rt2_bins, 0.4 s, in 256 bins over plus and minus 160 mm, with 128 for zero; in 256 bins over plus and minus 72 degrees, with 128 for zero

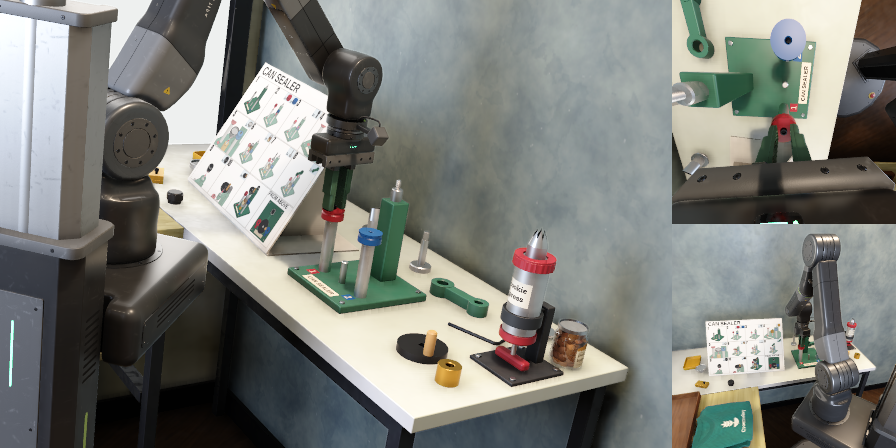R 347 -288 143, 0 0 -100, -80 60 0, 17. Base. Camera -1194 -546 642, 93 15 -33, 21 -97 14

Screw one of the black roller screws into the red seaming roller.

0 128 128 127 128 128 163 255 128 128 128
